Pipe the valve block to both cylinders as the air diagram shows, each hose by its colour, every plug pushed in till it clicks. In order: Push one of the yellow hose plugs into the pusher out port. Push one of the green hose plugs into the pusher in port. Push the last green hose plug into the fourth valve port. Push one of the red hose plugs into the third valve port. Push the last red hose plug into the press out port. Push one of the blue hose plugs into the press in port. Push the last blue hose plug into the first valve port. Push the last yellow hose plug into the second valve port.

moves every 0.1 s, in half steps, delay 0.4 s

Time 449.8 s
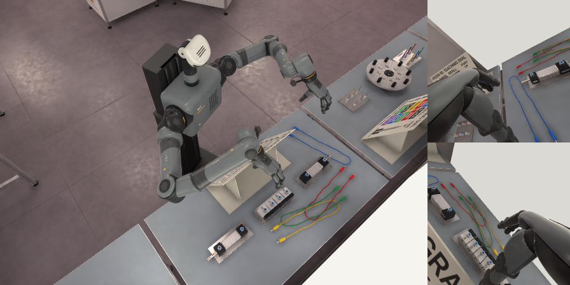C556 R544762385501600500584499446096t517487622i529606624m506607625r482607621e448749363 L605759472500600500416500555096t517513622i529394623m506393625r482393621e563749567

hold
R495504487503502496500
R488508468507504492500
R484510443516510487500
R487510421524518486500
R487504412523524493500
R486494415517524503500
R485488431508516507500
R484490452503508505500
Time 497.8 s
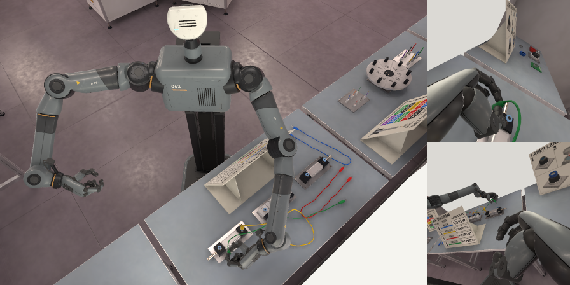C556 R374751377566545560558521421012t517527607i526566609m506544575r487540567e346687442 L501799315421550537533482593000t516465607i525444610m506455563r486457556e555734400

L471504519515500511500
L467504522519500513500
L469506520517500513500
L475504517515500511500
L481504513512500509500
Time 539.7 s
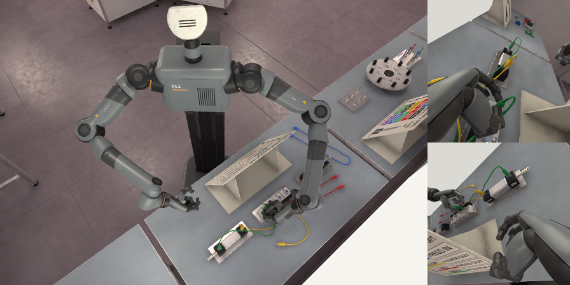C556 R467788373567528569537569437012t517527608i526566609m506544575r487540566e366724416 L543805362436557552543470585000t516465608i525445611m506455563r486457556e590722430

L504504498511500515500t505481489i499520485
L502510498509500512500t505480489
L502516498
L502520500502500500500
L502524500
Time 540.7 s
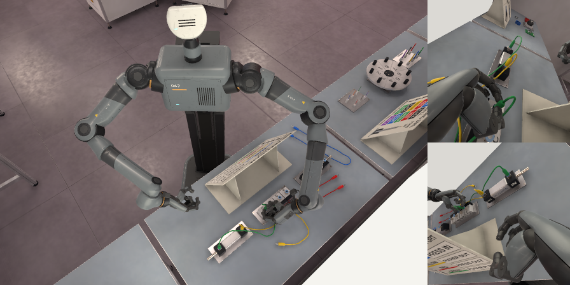C556 R467788374567528569537568437012t517527608i526566609m506544575r487540566e366724416 L543807362436556552543471585000t515466608i525445611m506455563r486457556e590723429

L500496500
hold
hold
hold
L500500498t505487493i499513490m500501502r500501503
Lt504498498i500499496m500502507r500503506
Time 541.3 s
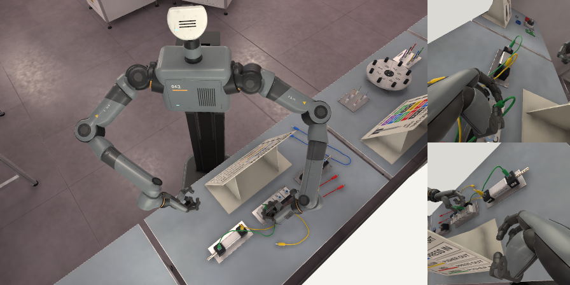C556 R467788373567528569537569437012t517527608i526566609m506544575r487540566e366724416 L543806362436556552543470585000t515465608i525445611m506455563r486457556e590722430

Lt503507500i501490498m500499508r500501506
Lt503509500i501489498m500500509r500501506
L498500500t502510501i501490500r500500506
Lt501505500i501496500
Lt500501500r500500502
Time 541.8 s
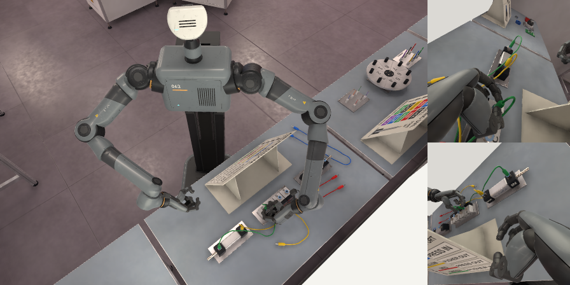C556 R467788373567528569537569437012t517527608i526566609m506544575r487540566e366724416 L543806363436556552543470585000t515465607i525444610m506456566r487459559e590722430

Li500501500
hold
L500500502
hold
L500500502
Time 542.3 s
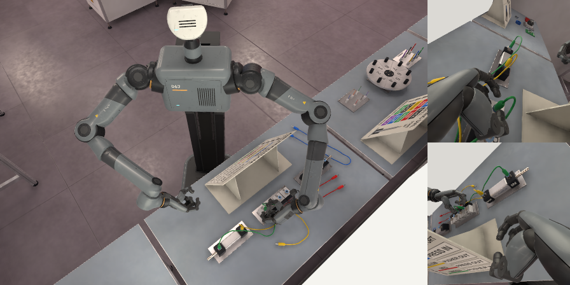C556 R467788373567528569537569437012t517527608i526566609m506544575r487540566e366724416 L543806362436556552543470585013t518474607i526433608m506456575r487460567e590722430

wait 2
L518498491500498498500
L541498480498498494500
L563500473497496486500
L581504474495492476500e504476494
L595506483494486462500
L602508493490482451500
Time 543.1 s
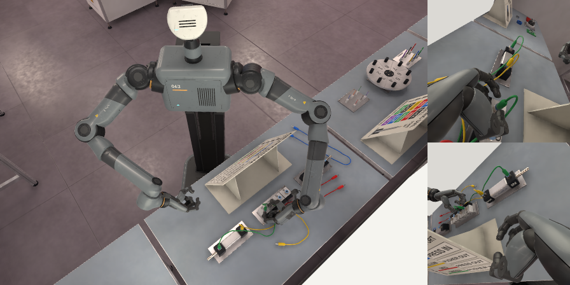C556 R467788373567528569537569437012t517527608i526566609m506544575r487540566e366724416 L546806361436557551542470586013t518474607i526434608m506456575r487460567e590722430

L602510503489482445500
L596508511489480445500
L585508518489480447500
L577508522488482451500
L563504521490484459500
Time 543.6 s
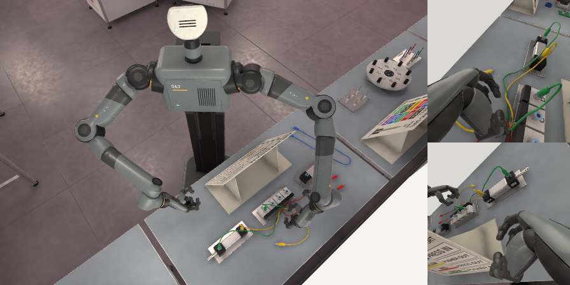C556 R467788373567528569537569437012t517527608i526566609m506544575r487540566e366724416 L570809356453578541521465591013t517474607i526434608m506456575r487460567e593714431

L551504521492486466500
L545504522491486470500
L545504526491486472500
L551504529492486468500
L556502533492482464500
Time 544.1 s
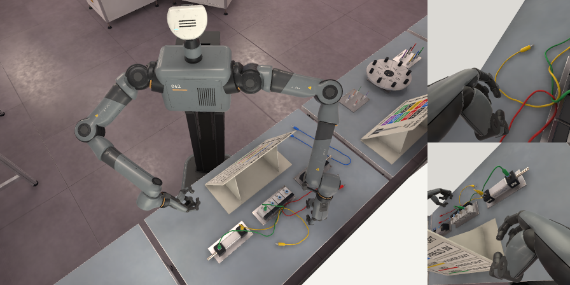C556 R467788373567528569537569437012t517527608i526566609m506544575r487540566e366724416 L593811360485595528491471595013t517474607i526434608m506456575r487460567e597700438

L568502543490478459500
L578500552488476453500
L583498560488474451500
L585494566488472451500e503502512
L581494570492474458500e502502508
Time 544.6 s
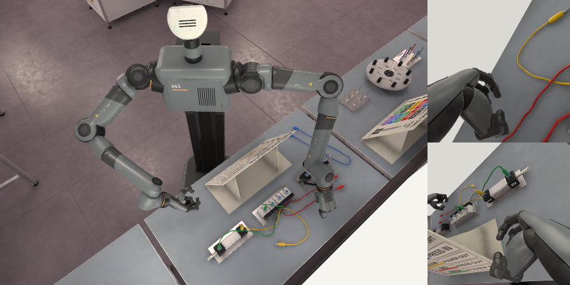C556 R467788373567528569537569437012t517527608i526566609m506544575r487540566e366724416 L608812368512597520469484594013t517474607i526434608m506456575r487460567e599699446

L571492566494476464500
L559496561497480472500
L546500550499486478500
L528506533499492488500
L515512519500496494500
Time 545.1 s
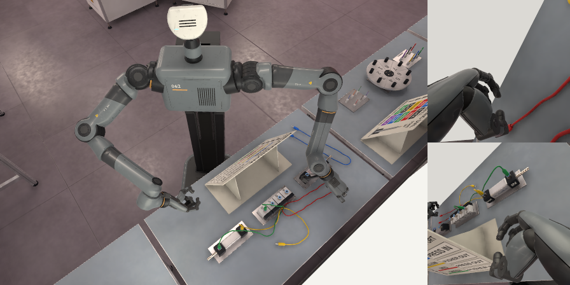C556 R467788373567528569537569437012t517527608i526566609m506544575r487540566e366724416 L631811385546587519446510583013t517474607i526434608m506456575r487460567e599699451

L508508506
hold
hold
hold
hold
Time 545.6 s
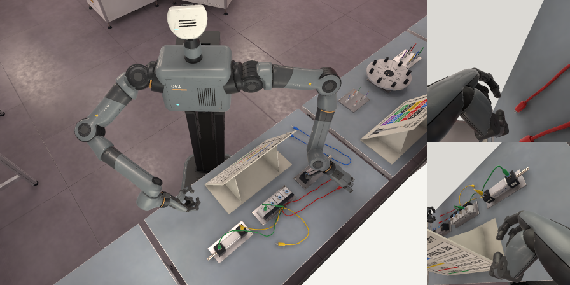C556 R467788373567528569537569437012t517527608i526566609m506544575r487540566e366724416 L640812395555580523440519578013t517474607i526434608m506456575r487460567e599702453

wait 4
L498512500
L498526498
L496538498
L496540498
L496536500500502502500
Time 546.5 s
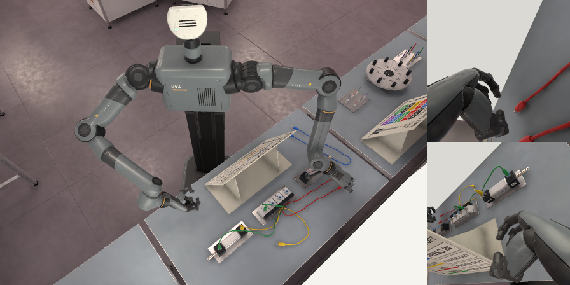C556 R467788373567528569537569437012t517527608i526566609m506544575r487540566e366724416 L641812395556580523440519578012t517474607i526434608m506456575r487460567e599702453

L498530500
L498520500
L498514500
hold
Lt501500501
